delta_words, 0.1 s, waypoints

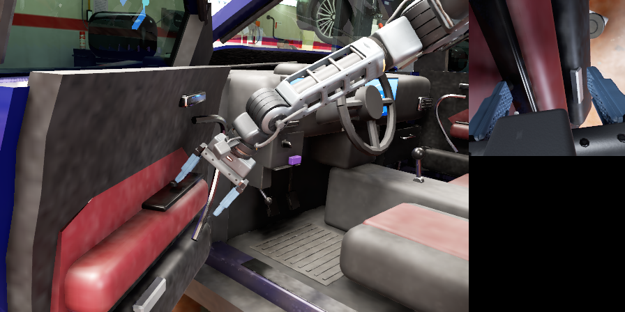R -52 294 840, -56 82 14, 79 57 -20, 94. Camera 1049, 2 24 97, 100 -6 0

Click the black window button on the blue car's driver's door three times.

R down 11 tipaway 0
